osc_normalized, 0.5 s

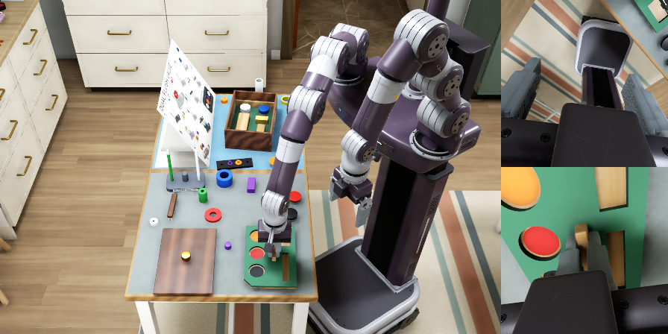R 473 46 852, -1 1 -100, -83 56 1, 11. L 352 194 1117, -1 0 -100, 0 -100 0, 94. Base. Camera 1059 844 2190, -38 -60 -70, -84 54 0

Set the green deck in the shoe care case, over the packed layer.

[-0.096, -0.196, 0.592, 0.000, 0.011, -0.015, 1.00, 0.000, 0.000, 0.000, 0.000, 0.000, 0.000, -1.00, 0.000, 0.000, 0.000]
